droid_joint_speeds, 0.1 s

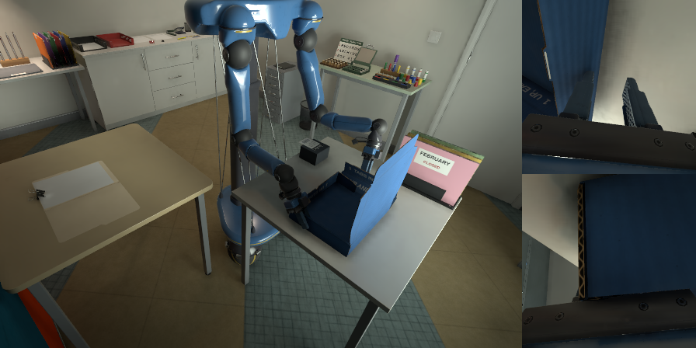R joints 10 -1 97 7 -56 -14, 569 -283 25, 65 -2 -76, -2 100 -4, 14. L joints 5 17 87 27 -95 2, 571 156 65, 18 -44 -88, 0 89 -45, 39. Torso joints 628. Base. Camera 965 -986 856, -55 58 -60, 70 71 5

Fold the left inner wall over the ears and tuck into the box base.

[0.00, 0.00, 0.01, 0.00, 0.00, 0.00, 0.88, -0.21, 0.01, 0.04, 0.15, 0.06, 0.25, 0.68, 0.000, 0.000, 0.000, 0.00]
